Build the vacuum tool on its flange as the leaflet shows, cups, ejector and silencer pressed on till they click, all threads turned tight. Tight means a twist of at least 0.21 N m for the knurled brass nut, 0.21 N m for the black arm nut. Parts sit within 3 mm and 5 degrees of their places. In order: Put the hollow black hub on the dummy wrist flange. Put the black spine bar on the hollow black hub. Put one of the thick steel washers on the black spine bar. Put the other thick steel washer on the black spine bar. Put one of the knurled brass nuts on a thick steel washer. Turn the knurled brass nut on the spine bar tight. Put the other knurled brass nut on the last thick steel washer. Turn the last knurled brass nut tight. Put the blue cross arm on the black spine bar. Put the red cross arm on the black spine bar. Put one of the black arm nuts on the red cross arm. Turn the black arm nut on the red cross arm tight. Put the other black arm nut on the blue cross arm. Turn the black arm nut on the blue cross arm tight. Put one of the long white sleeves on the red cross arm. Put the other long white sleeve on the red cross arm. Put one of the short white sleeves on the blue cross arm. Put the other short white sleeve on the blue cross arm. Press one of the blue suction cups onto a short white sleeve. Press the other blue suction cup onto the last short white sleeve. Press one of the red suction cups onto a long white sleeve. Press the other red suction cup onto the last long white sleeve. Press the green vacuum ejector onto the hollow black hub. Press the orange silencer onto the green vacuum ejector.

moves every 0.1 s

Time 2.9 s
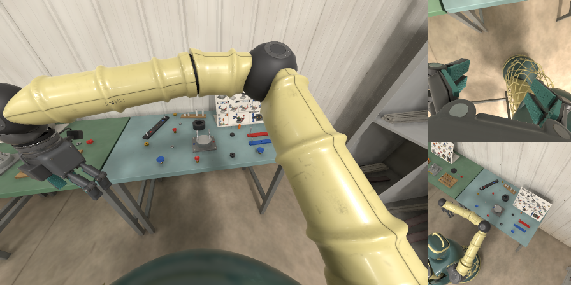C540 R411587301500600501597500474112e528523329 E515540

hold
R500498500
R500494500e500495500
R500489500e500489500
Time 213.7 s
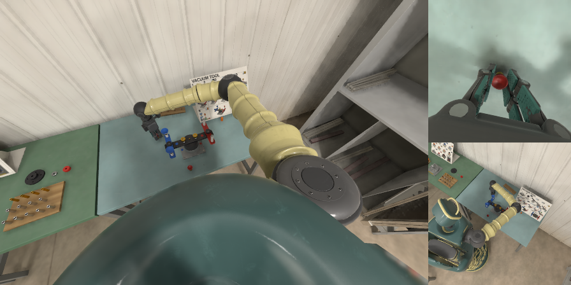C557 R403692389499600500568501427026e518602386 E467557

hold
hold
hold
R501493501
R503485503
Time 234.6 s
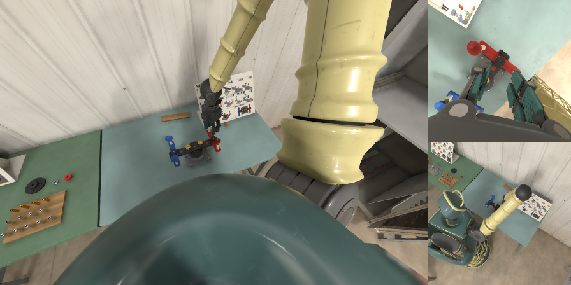C557 R496645364499600501568501427043e547479352 E467557

hold
R500493502
R500486507
R499479518500501500500
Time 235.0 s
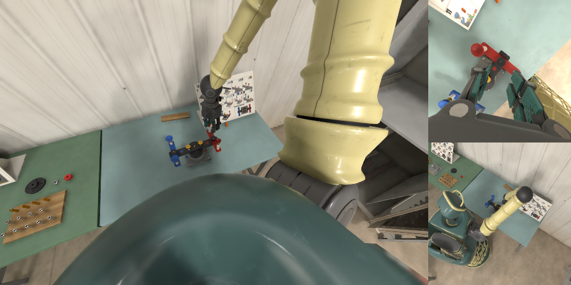C557 R496641366499600501568501427043e552479352 E467557

R497473531500502500500
R496471544500503500500e536506500
R496471553501503500500
R495473558501504500500
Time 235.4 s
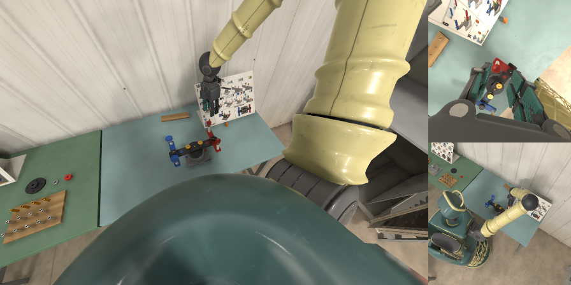C557 R495628385499600501565502424043e568482351 E467557

R496476560501504500500e515514509
R497479562501504500500e507514510
R498481562501504500494e501514512
R498483562501504500500e498515514
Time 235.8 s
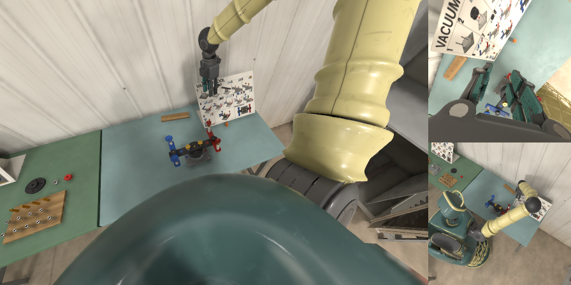C557 R494619412499600501560502420037e572488356 E467557

R499485562501505500500e494516516
R501490563501505500500e491518517
R502493564501505500500e488520519
R504498564501506500500e486523520
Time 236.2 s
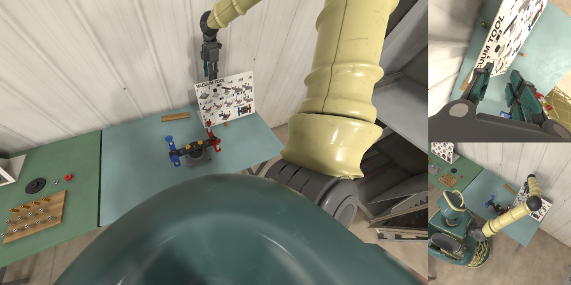C557 R495614440499600501554502416037e569496364 E467557

R506504563502506500500e484526521
R508514561502506500500e482531523
R509523557502506500500
R511536549502506500500
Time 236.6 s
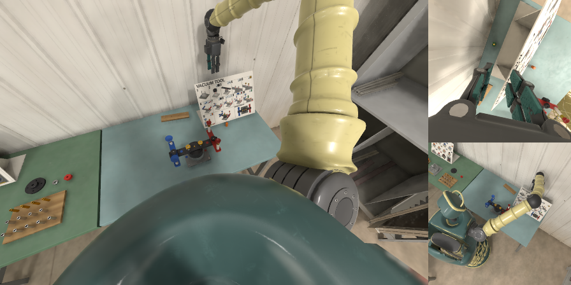C557 R499621465499600502546502411037e562510374 E467557

R511548541502505500500
R509556530502504500500e484541520
R507560521502503500500e485539517
R505561514502502500500e487539515
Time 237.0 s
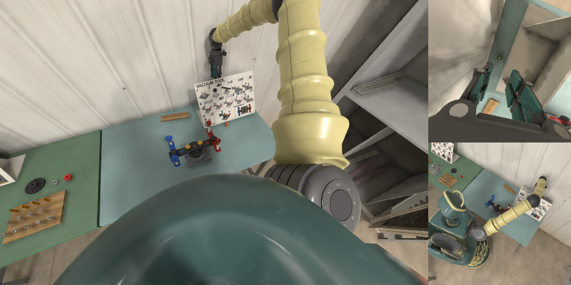C557 R503645478499600502541503409037e555528383 E467557

R504559509e489538513
R502554505502501500500e490534511
R501549502e492530508
R500541500e492526507
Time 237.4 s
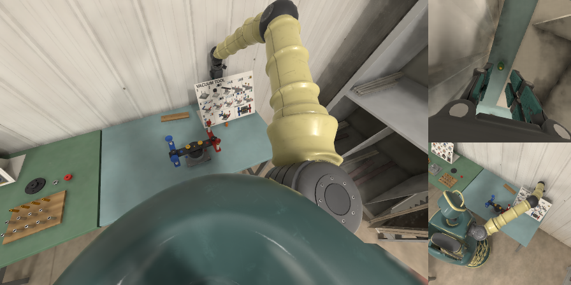C557 R504667480499600503540503408037e551544388 E467557

R500534499
R499527498
R500522498
R500515499
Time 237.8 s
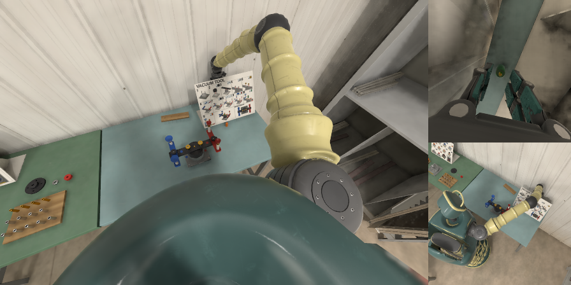C557 R504679480499600504540504408037e549552390 E467557

R499508499
R499503499
hold
hold
